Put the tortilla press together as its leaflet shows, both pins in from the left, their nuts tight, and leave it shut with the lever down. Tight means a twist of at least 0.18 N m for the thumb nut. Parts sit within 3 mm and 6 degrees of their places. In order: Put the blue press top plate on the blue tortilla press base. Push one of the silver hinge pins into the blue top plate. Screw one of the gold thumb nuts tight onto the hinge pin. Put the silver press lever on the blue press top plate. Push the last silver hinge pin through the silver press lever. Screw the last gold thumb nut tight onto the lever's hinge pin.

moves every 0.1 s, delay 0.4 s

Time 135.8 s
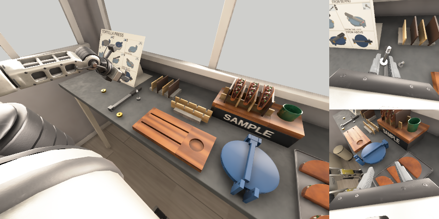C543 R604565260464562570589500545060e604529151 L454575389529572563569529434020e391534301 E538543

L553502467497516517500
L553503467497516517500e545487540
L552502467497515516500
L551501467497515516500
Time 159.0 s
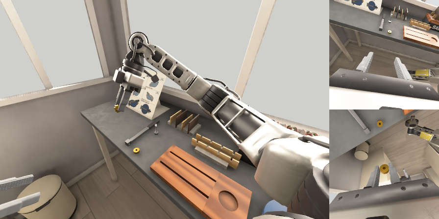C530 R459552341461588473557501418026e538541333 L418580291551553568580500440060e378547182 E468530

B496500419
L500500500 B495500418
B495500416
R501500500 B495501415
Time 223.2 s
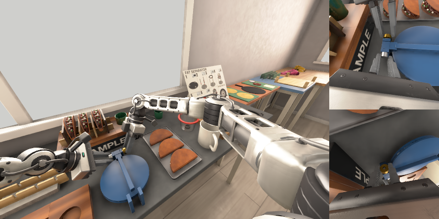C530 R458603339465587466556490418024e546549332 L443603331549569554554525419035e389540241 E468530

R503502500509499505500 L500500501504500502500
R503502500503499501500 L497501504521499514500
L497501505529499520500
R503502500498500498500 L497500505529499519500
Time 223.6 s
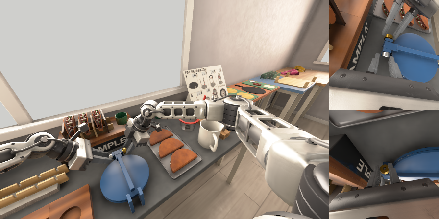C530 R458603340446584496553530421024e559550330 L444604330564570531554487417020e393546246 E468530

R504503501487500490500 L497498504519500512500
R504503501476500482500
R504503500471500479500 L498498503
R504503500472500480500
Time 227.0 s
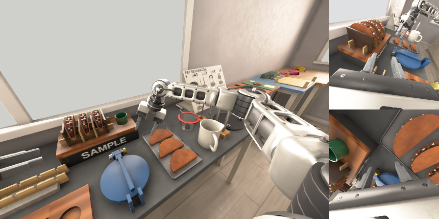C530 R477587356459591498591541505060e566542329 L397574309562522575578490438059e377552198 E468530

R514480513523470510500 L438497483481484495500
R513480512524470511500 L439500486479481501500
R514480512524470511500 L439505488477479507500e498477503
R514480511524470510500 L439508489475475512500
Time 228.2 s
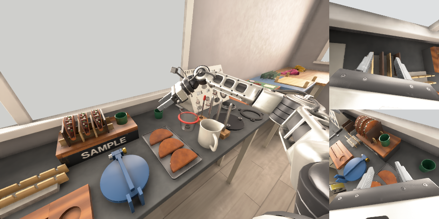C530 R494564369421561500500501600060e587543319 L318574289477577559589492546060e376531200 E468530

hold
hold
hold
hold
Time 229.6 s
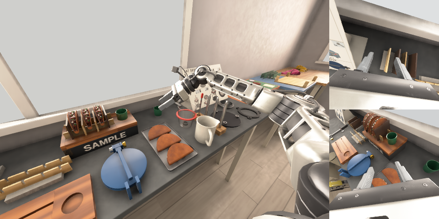C530 R494564369421561499499500600060e587543319 L312574288466579552584500555060e376530204 E468530

B455500512
B466500509
L499501501499500500500 B481500505
hold
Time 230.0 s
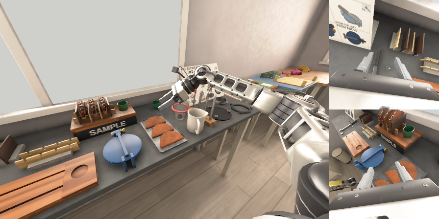C530 R494564369421561500499500600060e587543319 L312574288466579552584500555060e376530204 E468530

hold
hold
L500500499
hold
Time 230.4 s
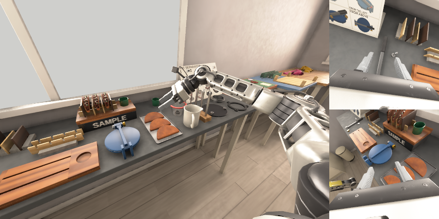C530 R494564369421561500499499600060e587543319 L312573288466579552584500555060e376530204 E468530

hold
hold
hold
E505500
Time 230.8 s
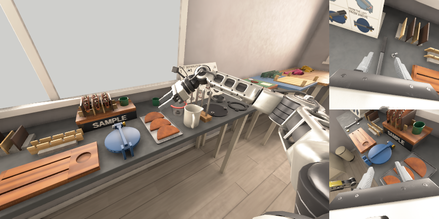C530 R494564369421561500499500600060e587543319 L312574288466579551584500555060e376530204 E468530

E524501
E554504
E589507
E617509
E634510
E637510
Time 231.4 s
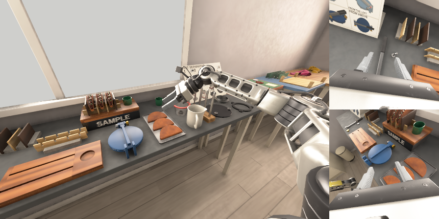C530 R506564369421561506508500600060e595543311 L318574304471579554588500548060e375530214 E472530

E626509
E602507
E567505
hold
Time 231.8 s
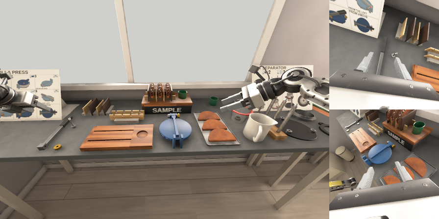C533 R577563346435561545557500582060e624542251 L382573385502579561600500497060e386529279 E503533

hold
hold
hold
hold
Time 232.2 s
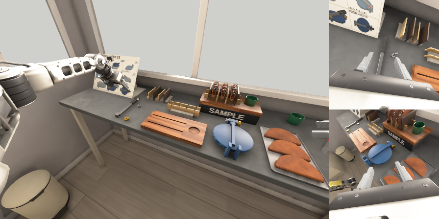C534 R614562311455561565582500557060e625542206 L444572416523579557592500462060e411528316 E523534

hold
L499511499500500500491
L499524497
L498537496
L498541496
L498531498
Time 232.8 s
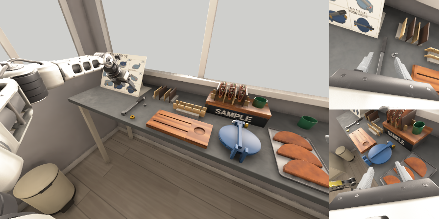C534 R615562309456561566583500556060e624542204 L447572417524579557592500460060e412529317 E524534

L499517500
L501509502
L501507502
L501507502
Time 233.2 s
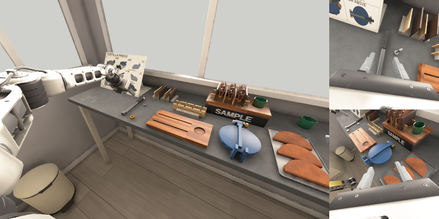C534 R615562309456561566583500556060e624542204 L447588415524579556592500460051e411534317 E524534

L501506501
L501503501
hold
L500500500
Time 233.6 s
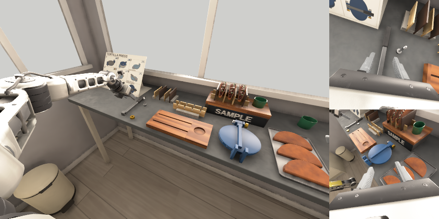C534 R615562309456561566583500556060e624542204 L447592416524579556592500460051e412536317 E524534

hold
hold
L501505501
L502511503
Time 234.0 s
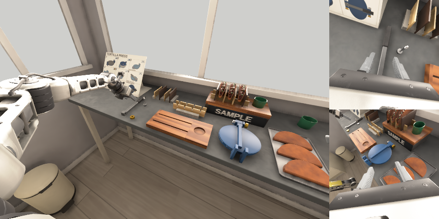C534 R615562309456561566583500556060e624542204 L447593416524579556592500460051e413536318 E524534

L503517505
L503520505
L503519504
L502515504
L501513504
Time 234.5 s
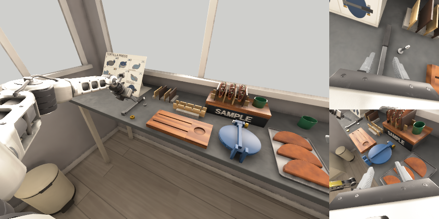C534 R615562309456561566583500556060e624542204 L448597418524579556592500460051e415539319 E524534

L501512503
L501508502
L501504501
L500501501
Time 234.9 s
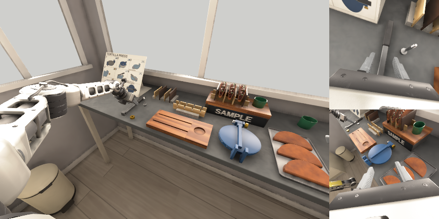C534 R615562309456561566583500556060e624542204 L449604419524579556592500460051e418542320 E524534

hold
hold
L500500500500500500460
L500500500500500500460
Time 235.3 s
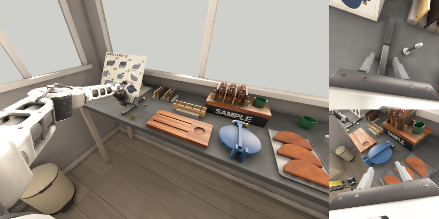C534 R615562309456561566583500556060e624542204 L449607420524579556592500460051e421544321 E524534

L500500500500500500460
L500500500500500500483
hold
hold
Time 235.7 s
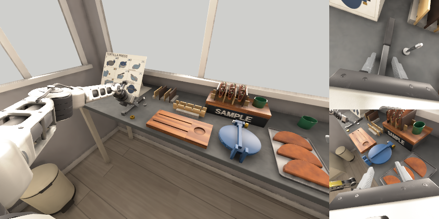C534 R615562309456561566583500556060e624542204 L449607420524579556592500460017e421544321 E524534

L500494500
L500487500
L500473501
L500463500
L500456499502501499500
L501457498503502498500
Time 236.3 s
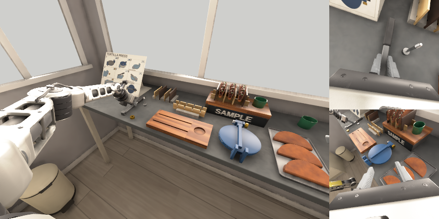C534 R615562309456561566583500556060e624542203 L449606420524579556592500460018e421544321 E524534

L506465493507506496500
L512475486512510493500
L517480478518515489500
L521480472523519486500
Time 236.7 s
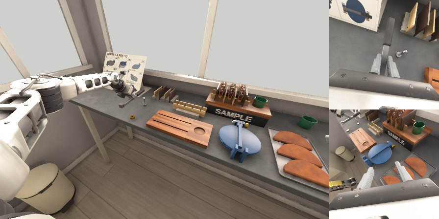C534 R615562309456561566583500556060e624542204 L449588420526578557591500459018e416536319 E524534

L521480471523519485500
L516483475520516488500
L513485479518513490500
L512486480517513490500
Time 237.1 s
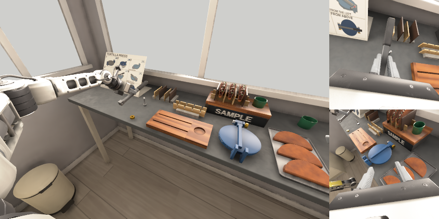C534 R615562309456561566583500556060e624542204 L456579411549557566580500440018e401537309 E524534

L513486478516513490500
L519484473518515489500
L527481467521516488500
L534483465518513490500e500519493
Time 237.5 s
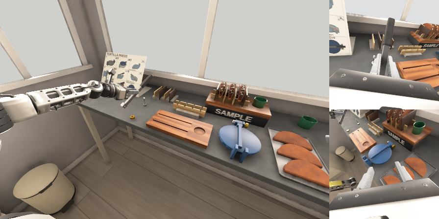C534 R615562309456561566583500556060e624542204 L462573402569532565568505426018e394543302 E524534

L542487465512509493500e502515496
L549492467507505497500e505515499
L552497468504502499500e508516502
L552497470
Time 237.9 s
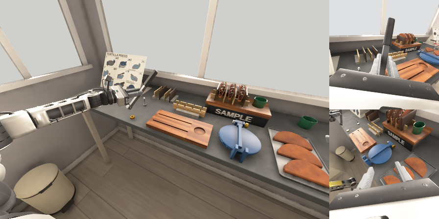C534 R615562309456561566583500556060e624542204 L473566387586501552551518416018e392554296 E524534

L553498470501501500500
L553498469
L553498469
L553498470
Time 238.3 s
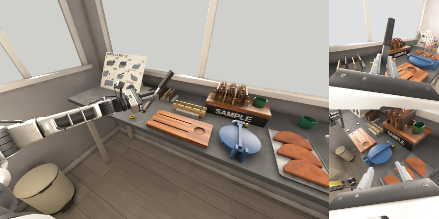C534 R615562309456561566583500556060e624542204 L492565375588496548548522415018e394558296 E524534

L554498471500501500500
L557502473496498503500e541519518
L561507476490493506500e555518521
L563512481484487510500e570516522
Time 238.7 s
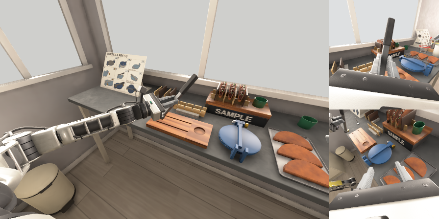C534 R615562309456561566583500556060e624542204 L518564361588496547547523415018e405569301 E524534

L563516486479483513500e584505523
L561520488475482515500e590485524
L557520489475481515500e590467520
L553519491475480515500e588460508
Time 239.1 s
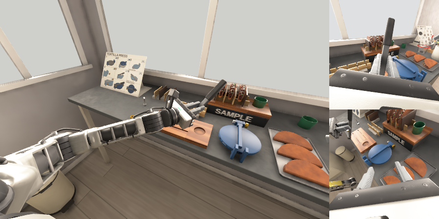C534 R615562309456561566583500556060e624542204 L543567351582512556554516418018e429577310 E524534

L548517492476481514500e584465492
L539514493479484512500e571472482
L530513495482486511500e558473478
L519511498487489508500
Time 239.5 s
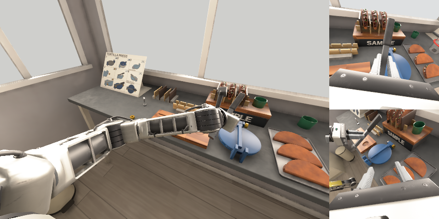C534 R615562309456561566583500556060e624542204 L568576346556552564574502433018e468566317 E524534

L509511500492492504500
L502511502496496501500
L500509502
L500507501
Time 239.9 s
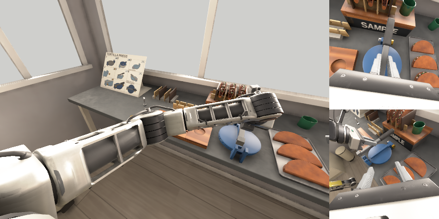C534 R615562309456561566583500556060e624542204 L582582343532576556586501450018e494554309 E524534

L500506501
L500504501
hold
L499499500
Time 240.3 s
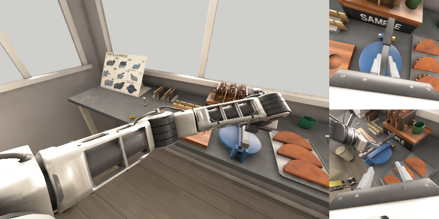C534 R615562309456561566583500556060e624542204 L583587343529579554588500453018e496555307 E524534

hold
hold
hold
L500499500
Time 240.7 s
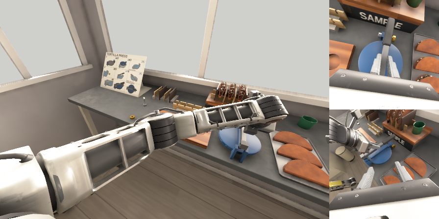C534 R615562309456561566583500556060e624542204 L583588344529579554588500453018e496555307 E524534

L500500500
L500502500
L500503500
L500503500
L500503499
L500503499
hold
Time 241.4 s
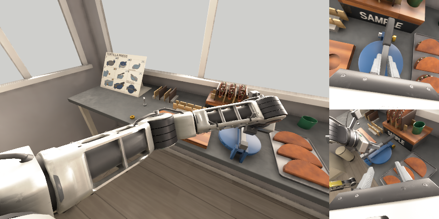C534 R615562309456561566583500556060e624542204 L583589344529579554588500453018e496556307 E524534

L500501500
L500503500
L500504500500500501500
L500504500
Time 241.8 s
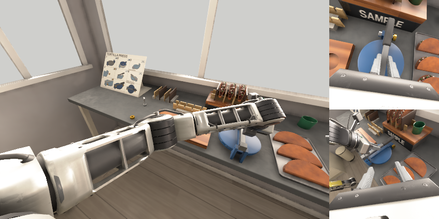C534 R615562309456561566583500556060e624542204 L583590344529579554588500453018e496557306 E524534

L500503499
L500503499
L500502500
L500501500
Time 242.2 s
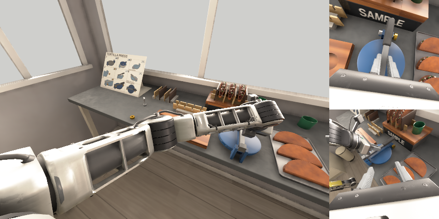C534 R615562309456561566583500556060e624542204 L583592344528579554588500453018e496557306 E524534

L500502500
L500503500
L500503499
L500501499
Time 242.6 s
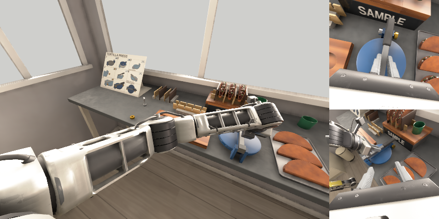C534 R615562309456561566583500556060e624542204 L583594344528579554588500453018e496558305 E524534

hold
hold
L500501500500500501527
hold
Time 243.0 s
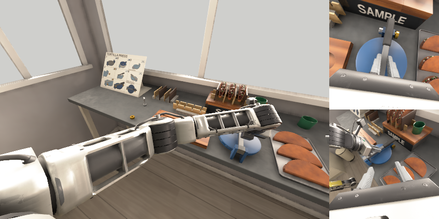C534 R615562309456561566583500556060e624542204 L583595344528579554588500453018e496558305 E524534

hold
hold
L499498500
L499495500
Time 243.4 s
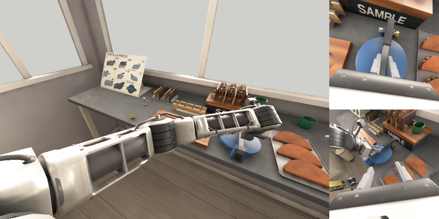C534 R615562309456561566583500556060e624542204 L583595344528579554588501453032e496558305 E524534

L499489499
L499480498
L499472497
L499468497
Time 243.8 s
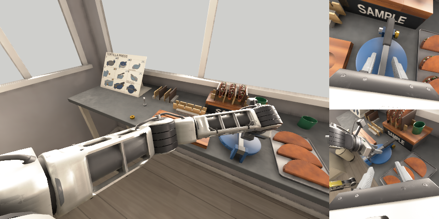C534 R615562309456561566583500556060e624542204 L583595344528579554588501453045e496558305 E524534

L498466499500500499500
L497464500501501499500
L492466502505503497500
L481476506511508494500
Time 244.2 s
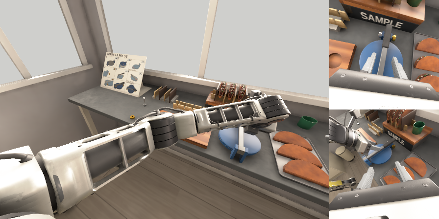C534 R615562309456561566583500556060e624542204 L582584343528579554588501453045e496554307 E524534

L470486509515512491500
L462489510520515488500
L457489509523517485500e422531518
L455489508524519484500e418541503
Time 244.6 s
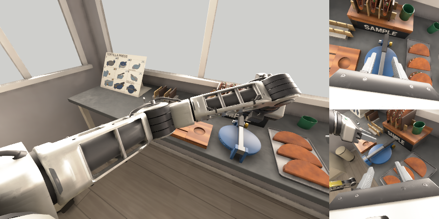C534 R615562309456561566583500556060e624542204 L578570344535573559585501448045e489551313 E524534

L452487508525520484500e415544489
L450485508527520484500e412530482
L449485507527520483500
L447487509525519484500
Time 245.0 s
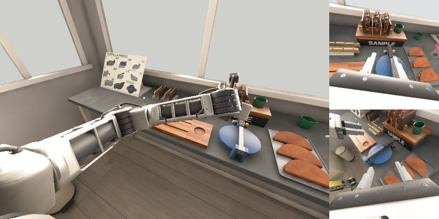C534 R615562309456561566583500556060e624542204 L561565348563543565570504429045e458565320 E524534

L445491510522517486506
L446496515517513489500
L447502520511509492500
L449505524507506494500
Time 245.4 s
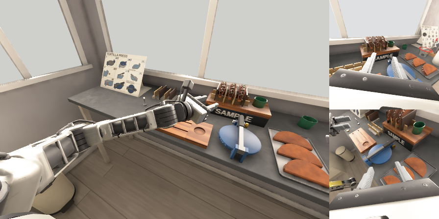C534 R615562309456561566583500556060e624542204 L539558351585502552551519416045e422572311 E524534

L450507526504504496500e482500483
L451508528503503496500e486496489
L451507528503502496500e490495493
L452507528503502496500e494496496
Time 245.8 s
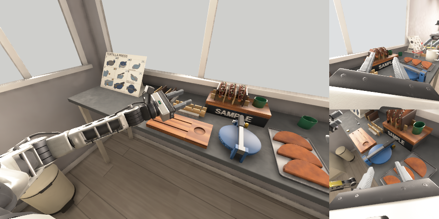C534 R615562309456561566583500556060e624542204 L519557358591483538542528414051e408574301 E524534

L452507527503502497500e497496500
L453507528502501497500e500497504
L454507528501501497500e503497507
L458511531497497500500e503494508
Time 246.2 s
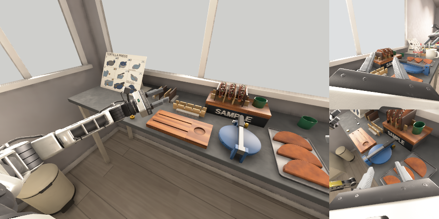C534 R615562309456561566583500556060e624542204 L495561371591476533539531413051e401572295 E524534

L463516535491492504500
L470522540482486509500
L476528544475480514500
L482529541474478515500
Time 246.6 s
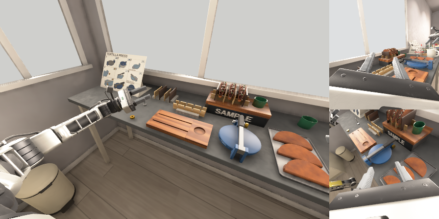C534 R615562309456561566583500556060e624542204 L475564383591473533540530413051e402570298 E524534

L486526534476480514500
L488524530478481513500
L490521524481483511500e504473516
L494517518483485510500e507474516
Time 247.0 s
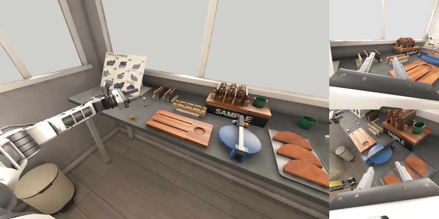C534 R615562309456561566583500556060e624542204 L465575401581503558558512419051e399562301 E524534

L497515514485487509500e510474517
L500512511489490506500e511480514
L502512508492494504500
L503511505496497503500
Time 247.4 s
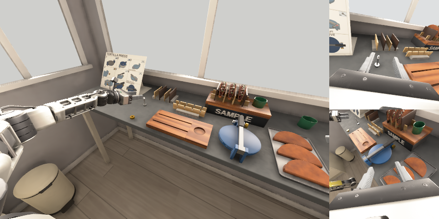C534 R615562309456561566583500556060e624542204 L461585412562534571575502434051e401551307 E524534

L503508504
L502507503
L502507503
L502505502
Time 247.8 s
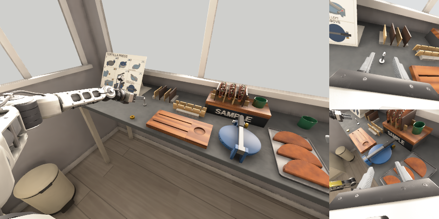C534 R615562309456561566583500556060e624542204 L462589415552547572581500441051e405545312 E524534

hold
hold
L502503501
L503507503
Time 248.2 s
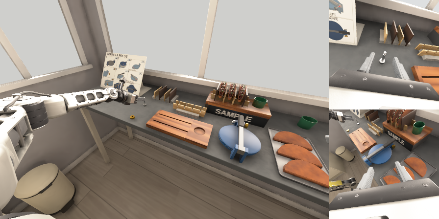C534 R615562309456561566583500556060e624542204 L462592417552547572581500441051e407547313 E524534

L506514507
L508519510
L508520510
L506518509
L505516507
